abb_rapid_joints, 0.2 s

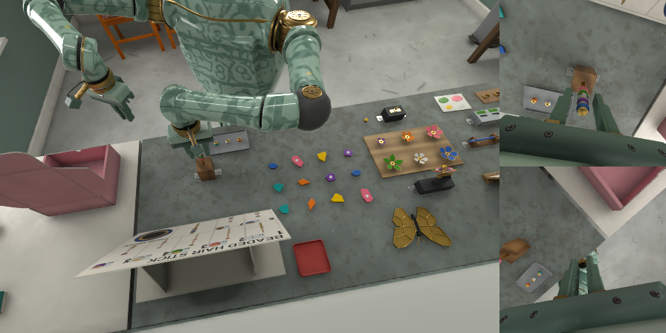R joints 128 35 -105 106 -101 103 -147, 470 -141 208, -1 0 -100, 5 -100 0, 13. L joints 109 29 -92 106 -118 109 -103, 469 91 141, 0 0 -100, 58 -82 0, 35. Torso joints 255. Base. Camera 749 422 756, -42 -24 -87, -42 91 -5
T_ROB_R: MoveAbsJ [128.2,34.9,-104.8,106.2,-100.6,103.0,-147.3], vmax, fine, tool0;
T_ROB_R: g_MoveTo 13.0;
T_ROB_L: MoveAbsJ [108.8,28.6,-92.4,105.9,-118.3,108.6,-102.5], vmax, fine, tool0;
T_ROB_L: g_MoveTo 35.0;
Set_torso [255.0];
Set_base [0.0,0.0,0.0];

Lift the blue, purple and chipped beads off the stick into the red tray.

T_ROB_R: g_MoveTo 7.3;
T_ROB_L: MoveAbsJ [108.7,28.6,-92.4,105.8,-118.3,108.6,-102.6], vmax, fine, tool0;
T_ROB_L: g_MoveTo 9.0;
Set_base [0.0,0.1,0.0];
